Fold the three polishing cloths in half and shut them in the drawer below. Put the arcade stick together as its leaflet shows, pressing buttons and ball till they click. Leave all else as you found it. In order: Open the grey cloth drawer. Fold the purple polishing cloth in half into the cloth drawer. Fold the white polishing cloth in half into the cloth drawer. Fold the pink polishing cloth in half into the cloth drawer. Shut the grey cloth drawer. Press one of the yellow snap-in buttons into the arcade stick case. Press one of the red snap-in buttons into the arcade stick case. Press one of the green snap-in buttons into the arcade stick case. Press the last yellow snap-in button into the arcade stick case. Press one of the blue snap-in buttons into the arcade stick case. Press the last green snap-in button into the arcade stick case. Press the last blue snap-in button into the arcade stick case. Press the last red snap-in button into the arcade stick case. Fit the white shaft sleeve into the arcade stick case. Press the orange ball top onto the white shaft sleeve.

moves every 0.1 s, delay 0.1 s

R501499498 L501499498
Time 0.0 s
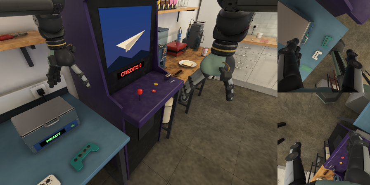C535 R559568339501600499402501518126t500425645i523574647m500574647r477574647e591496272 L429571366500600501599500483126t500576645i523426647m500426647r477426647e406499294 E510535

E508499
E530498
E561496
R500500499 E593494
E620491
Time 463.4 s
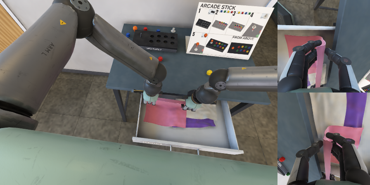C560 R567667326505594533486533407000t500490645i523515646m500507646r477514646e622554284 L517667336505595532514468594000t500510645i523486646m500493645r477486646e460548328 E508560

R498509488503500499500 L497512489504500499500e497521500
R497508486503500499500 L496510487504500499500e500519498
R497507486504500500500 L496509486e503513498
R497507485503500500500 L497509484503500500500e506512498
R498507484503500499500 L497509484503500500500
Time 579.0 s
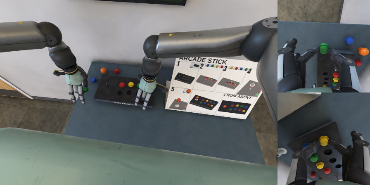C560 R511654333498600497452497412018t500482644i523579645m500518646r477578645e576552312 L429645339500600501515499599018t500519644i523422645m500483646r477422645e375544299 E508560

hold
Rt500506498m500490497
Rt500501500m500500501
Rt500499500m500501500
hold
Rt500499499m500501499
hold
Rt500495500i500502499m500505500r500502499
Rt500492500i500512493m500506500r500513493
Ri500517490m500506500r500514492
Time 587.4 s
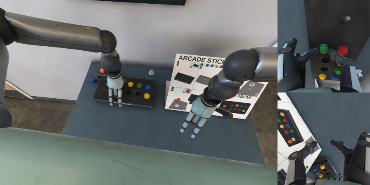C560 R560638298500600500452500412036t500472645i523598633m500526646r477598633e625538281 L474653338503600497515502599019t500519645i523422645m500483646r477422645e408549324 E508560

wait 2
Lt500493498m500509497
Lt500500499m500500499
Lt500501500m500499500
hold
Lt500501500m500500499
Lt500501500m500499500
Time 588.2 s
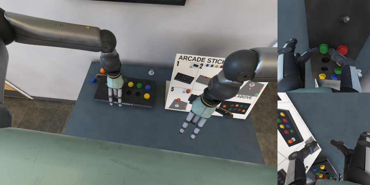C560 R560638298500600500452500412036t500472645i523598633m500526646r477598633e625538281 L474652338503600497515502599023t500521645i523422645m500481646r477422645e408549324 E508560

Lt500505500i500498499m500495500r500498499
Lt500507500i500487493m500493500r500488493
Li500486492m500494500r500483491
Li500486492r500484490
Li500487491r500487491
Li500490492r500495496
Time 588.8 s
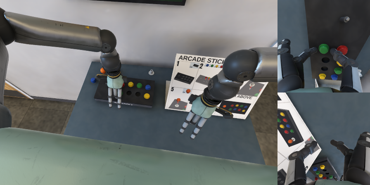C560 R560638298500600500452500412036t500472645i523598633m500526646r477598633e625538281 L474652338503600497515502599036t500528645i523406637m500474646r477405636e408549324 E508560

Li500493494
Lr500496496
L500497499r500496496
L500493499
L500488499501500501500r500498498
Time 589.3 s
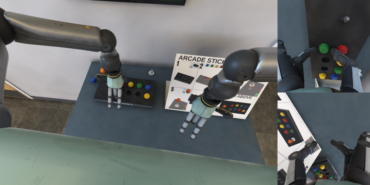C560 R560638298500600500452500412036t500472645i523598633m500526646r477598633e625538281 L474651338503600497515502599037t500528645i523398630m500474646r477401633e408548324 E508560

L500484499502500501500
L498481500502500501500
L495480501502500502500
L488483504r500497498
L478488509e484490492
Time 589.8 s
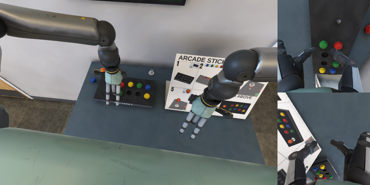C560 R560638298500600500452500412036t500472645i523598633m500526646r477598633e625538281 L471642340500600501515499599037t500528645i523398630m500474646r477403634e405543323 E508560

L469493513r500496496e479492489
L463496516r500496496
L460497518r500497497
L458499520
L459502523
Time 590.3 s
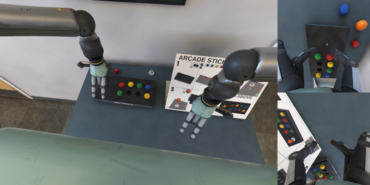C560 R560638298500600500452500412036t500472645i523598633m500526646r477598633e625538281 L452639349500600500515500599037t500528645i523398630m500474646r477398629e393540315 E508560

L464505526
L466507528
L467508528e498501499
L473512522
L482517516
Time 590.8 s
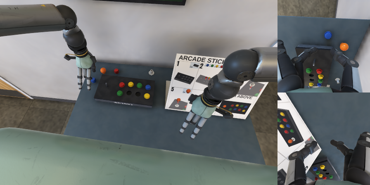C560 R560637298500600500452500412036t500472645i523598633m500526646r477598633e625538281 L434644364500600500515500599037t500528645i523398630m500474646r477398629e390542313 E508560

L490522508
L497523502
L499523499
L500520499
L500516499
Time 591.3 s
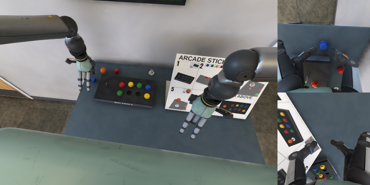C560 R560637298500600500452500412036t500472645i523598633m500526646r477598633e625538281 L431656367500600500515500599037t500528645i523398630m500474646r477398629e391547314 E508560

L500511499
L501506499
hold
hold
L500499498
hold
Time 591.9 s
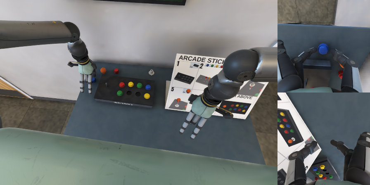C560 R560637298500600500452500412036t500472645i523598633m500526646r477598633e625538281 L431660367500600500515500599037t500528645i523398630m500474646r477398629e393550315 E508560

Lt500496500m500503500
L501498499t500495500m500504500
Lt500495500m500504500
Lt500495500m500504500
Lt500495500m500504500
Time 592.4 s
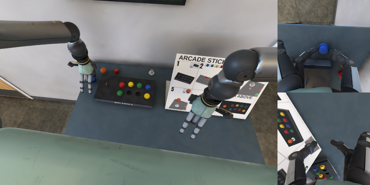C560 R560637298500600500452500412036t500472645i523598633m500526646r477598633e625538281 L431660366500600500515500599029t500524645i523398630m500478646r477398629e392550315 E508560

Lt500495500m500504500
Lt500495500m500504500
Lt500499500m500501500
Lt500495498i500502502m500508497r500502502
Li500505504r500504504
Lt500493498m500510497r500505504
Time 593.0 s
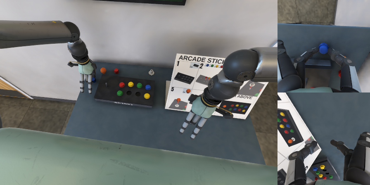C560 R560637298500600500452500412036t500472645i523598633m500526646r477598633e625538281 L431660367500600500515500599021t500519645i523398630m500481646r477398630e392550315 E508560

L500497499t500493498i500505504m500510497r500506505
L500492499t500492498i500506505m500512497r500505504
L500487499t500492497i500506505m500513496r500506505
L500483498t500491497m500514495r500506504
L500478498t500490496i500501501m500516494r500504503
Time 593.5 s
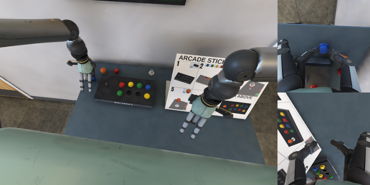C560 R560637298500600500452500412036t500472645i523598633m500526646r477598633e625538281 L431657367500600501515499599019t500519645i523406636m500482646r477405636e392549315 E508560

L501473499
L502470499t500488496i500501500m500518493r500504502e500484499
L503468498t500488495i500502501m500519492r500503502
L510472494i500502501r500504502
L522481488m500520492r500505503
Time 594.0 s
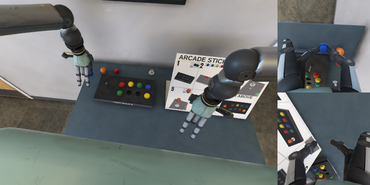C560 R560637298500600500452500412036t500472645i523598633m500526646r477598633e625537281 L432641366500600501515499599019t500518645i523412641m500482646r477412640e389540312 E508560

L533489484
L539494481i500497498r500505502
L542496480
L541498479
L542498479r500504502e524492514
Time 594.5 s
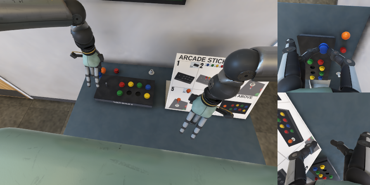C560 R560637298500600500452500412036t500472645i523598633m500526646r477598633e625537281 L451636357500600501515499599018t500518644i523415642m500482646r477419643e396539317 E508560

L542499479e530487515
L541500479e529493514
L539503480e528502513
L538504481
L533505483
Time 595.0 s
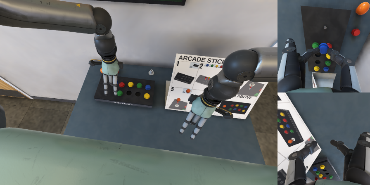C560 R560638298500600500452500412036t500472645i523598633m500526646r477598633e625538281 L474638346500600501515499599018t500518644i523415642m500482646r477422645e411537324 E508560

L529505485
L523505488
L516508491
L508511495
L502512498
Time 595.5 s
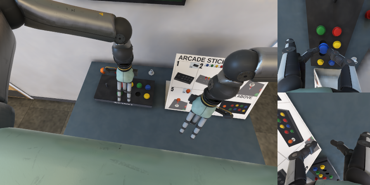C560 R560638298500600500452500412036t500472645i523598633m500526646r477598633e625538281 L486641339500600500515500599018t500518644i523415642m500482646r477423645e420540328 E508560

L500511499
L499507499
hold
hold
hold
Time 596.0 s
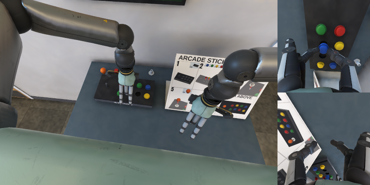C560 R560638298500600500452500412036t500472645i523598633m500526646r477598633e625538281 L487646339500600500515500599018t500518644i523414642m500482646r477423645e421543328 E508560

L499502499499500500500
L499504499498500500500
L500505499498500500500
L500504499
L499503499
L499503499
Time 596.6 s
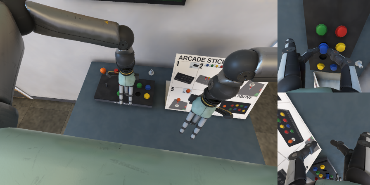C560 R560638298500600500452500412036t500472645i523598633m500526646r477598633e625538281 L487648339500600498515502599018t500518644i523414642m500482646r477423645e422545328 E508560

L500503499
L500502499
L500502499
L499502499
L499502499
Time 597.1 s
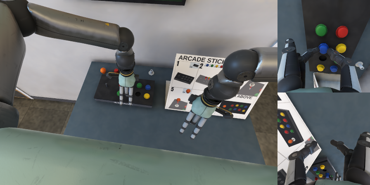C560 R560638298500600500452500412036t500472645i523598633m500526646r477598633e625538281 L487650339500600498515502599018t500518644i523414642m500482646r477423645e422546328 E508560

L499502499
L500503499
L500503499
L499503499
L499503499
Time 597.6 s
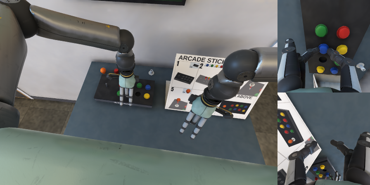C560 R560638298500600500452500412036t500472645i523598633m500526646r477598633e625538281 L487652339500600498515502599018t500518644i523414642m500482646r477423645e423547328 E508560

L499503499
L499503499
L499504499
L499505499e503500501
L499506499
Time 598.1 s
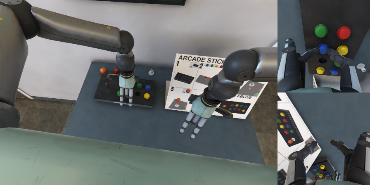C560 R560638298500600500452500412036t500472645i523598633m500526646r477598633e625538282 L487653339500600498515502599018t500517644i523414642m500482646r477423645e423547329 E508560

hold
hold
L499504499t500490497
L499502498
L499500498
L499499499
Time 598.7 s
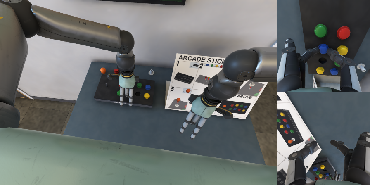C560 R560638298500600500452500412036t500472645i523598633m500526646r477598633e625538281 L487653339500600498515502599018t500517644i523414642m500482646r477423645e423546329 E508560

L499498499
hold
L499498499
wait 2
Lt500494498i500499499m500510496
Lt500499500i500499500m500501500
Lt500501500m500499500
hold
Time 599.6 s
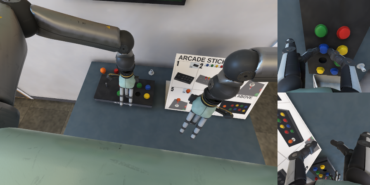C560 R560637298500600500452500412036t500472645i523598633m500526646r477598633e625538281 L487652339500600498515502599021t500519645i523415642m500481647r477423645e423546328 E508560

Lt500501500m500500499
Lt500502500m500499500r500498499
Lt500506500m500495500r500497499
Lt500508499i500491494m500493500r500487493
Lt500506500i500489492r500485491
Li500488491m500497500r500486492
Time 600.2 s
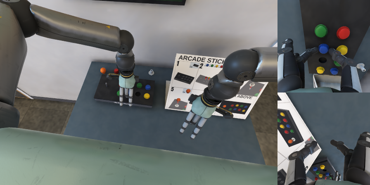C560 R560637298500600500452500412036t500472645i523598633m500526646r477598633e625538281 L487652339500600498515502599033t500526645i523409639m500475647r477415642e423546328 E508560

Li500492493r500487491
Lt500501500i500493494r500490492
Li500496496
Li500496496
L500497499
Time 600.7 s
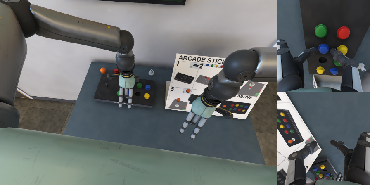C560 R560637298500600500452500412036t500472645i523598633m500526646r477598633e625538281 L487652339500600498515502599037t500528645i523400632m500474646r477401632e423546328 E508560

L500492499501500500500i500498498r500497498
L499488499
L499485500502500500500r500496496
L498485502502497500500i500498498
L496489506501493500500
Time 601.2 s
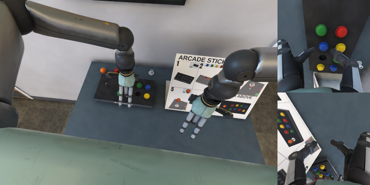C560 R560637298500600500452500412036t500472645i523598633m500526646r477598633e625538281 L487647339500600500515500599037t500528645i523402634m500474646r477399630e421543328 E508560

L494494510500489500500
L492496514500487500500i500497498
L491497516500486500500
L491497516500484500500i500496497
L491496517501483500500i500495496
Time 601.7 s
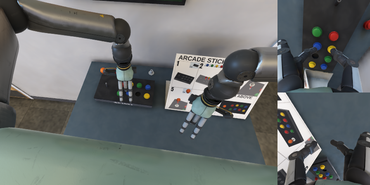C560 R560637298500600500452500412036t500472645i523598633m500526646r477598633e625538281 L484644346500600500495500600037t500528645i523402633m500474646r477397629e419542327 E508560

L491496518501483500500
L490497518500483500500
L490497518500483500500
L490497518500483501500
L491497518500483501500
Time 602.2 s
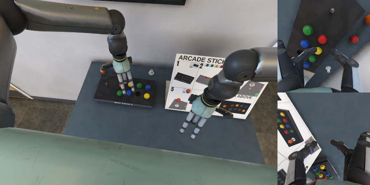C560 R560637298500600500452500412036t500472645i523598633m500526646r477598633e625538281 L479643356500600501463500593037t500528645i523398629m500474646r477397629e417543327 E508560

L491498517501483500500e503496501
L490500517501483500500e506494501
L491501517501483500500e505495501
L491503516500483500500
L491502516500483500500
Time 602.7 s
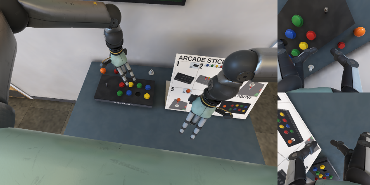C560 R560638298500600500452500412036t500472645i523598633m500526646r477598633e625538281 L474643366499600501435499576037t500528645i523397629m500474646r477397629e419542327 E508560

L490504515500483500500
L490503516501483500500
L491503516501483500500
L491503516500483500500
L491503515500483500500
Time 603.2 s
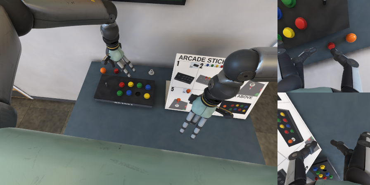C560 R560637298500600500452500412036t500472645i523598633m500526646r477598633e625538281 L469645377500600500412500547037t500528645i523397629m500474646r477397629e421546328 E508560

L491504514501484500500
L492506512501485501500
L494512509500489501500
L497519504
L499522501
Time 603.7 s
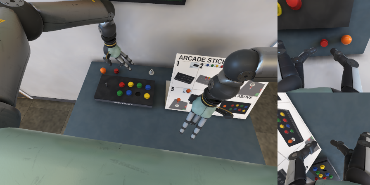C560 R560637298500600500452500412036t500472645i523598633m500526646r477598633e625538281 L465650384499600500403499523037t500528645i523397629m500474646r477397629e425551329 E508560

L500520499
L500516499
L499512498
L499507499
hold
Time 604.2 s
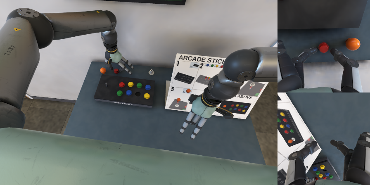C560 R560637298500600500452500412036t500472645i523598633m500526646r477598633e625538281 L465659384499600500403499524037t500528645i523397629m500474646r477397629e427556329 E508560

hold
L500499498
hold
Lt500496500m500503500
L499500499t500495500m500505500
Lt500495500
Lt500495500m500505500
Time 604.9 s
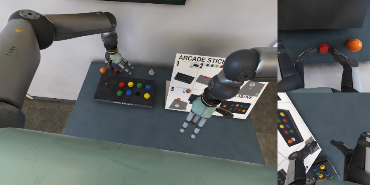C560 R560637298500600500452500412036t500472645i523598633m500526646r477598633e625538281 L465660384499600500403499524032t500526645i523397629m500476646r477397629e427556329 E508560

Lt500495500m500505500
Lt500495500m500505500
Lt500499500m500501500
Lt500495498i500502501m500507497r500502502
Li500504503m500508497r500504503
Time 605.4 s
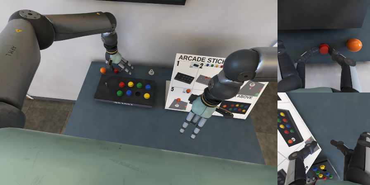C560 R560637298500600500452500412036t500472645i523598633m500526646r477598633e625538281 L465660384499600500403499524023t500521645i523398630m500481647r477398629e427556329 E508560

Lt500494498i500506505m500509497r500505504
Lt500494498r500505504
Lt500493498i500505504m500508498r500504503
Li500506505m500509498r500504503
Lt500492498i500506504m500511497r500505504
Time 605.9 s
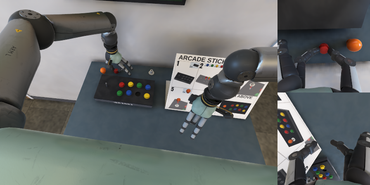C560 R560637298500600500452500412036t500472645i523598633m500526646r477598633e625538281 L465660384499600500403499524019t500520645i523405635m500483646r477404634e427556329 E508560

Lt500492497i500505503m500512496r500505504
Lt500491497i500502501m500514495r500506504
Lt500490496i500505503m500515494r500507504
L499497498t500489496i500507504m500517493r500507504
L499492498t500488496m500518493r500507504
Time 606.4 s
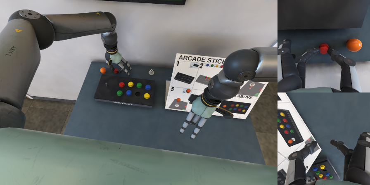C560 R560637298500600500452500412036t500472645i523598633m500526646r477598633e625538281 L465660384499600500403499524019t500519644i523413641m500483646r477413640e427556329 E508560

L500485499i500506503m500519493r500506503
L500480499i500505503r500506503e500488501
L501475498e499484500
L501473497i500504502m500519492r500503502
L503476495500504500500
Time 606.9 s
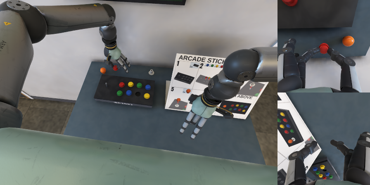C560 R560637298500600500452500412036t500472645i523598633m500526646r477598633e625538281 L465650383499600500403499524018t500519645i523420644m500483646r477420644e425551329 E508560

L507484490500510500500
L511490485500514500500
L514493483500517499500
L515495482499517499500
L515496481499517500500
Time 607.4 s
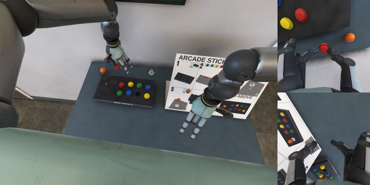C560 R560637298500600500452500412036t500472645i523598633m500526646r477598633e625538281 L471643376500600500413500548018t500519645i523422645m500483646r477422645e422545328 E508560

L514495481500518500500
L514495482500518500500
L515495481500518500500
L515496481500517500500
L514496481500517499500e507493501
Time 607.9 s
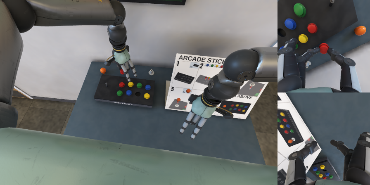C560 R560637298500600500452500412036t500472645i523598633m500526646r477598633e625538281 L479641367499600501431499573018t500519645i523422645m500483646r477422645e422542328 E508560

L514498480499518499500
L514500479499518500500
L514501478500517500500
L514500478500517499500
L514501478500518499500
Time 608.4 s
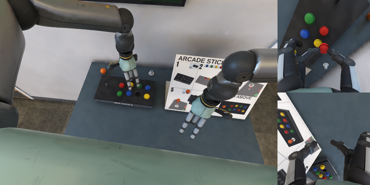C560 R560639298500600500452500412036t500472645i523598633m500526646r477598633e625538281 L487642356500600501459499591018t500519645i523422645m500483646r477422645e425541328 E508560

L513501478500518500500
L513500478500517500500
L513500479500516500500
L513501481500516500500
L511501483500514500500
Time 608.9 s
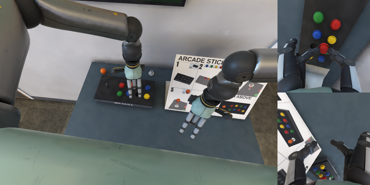C560 R560639298500600500452500412036t500472645i523598633m500526646r477598633e625538281 L495643344500600501494499600018t500519645i523422645m500483646r477422645e430540329 E508560

L509501485500512500500
L508502487500510499500e510497500
L505505490499508499500e508499500
L503507491500507500500e505505501
L502506493500505500500e505506501
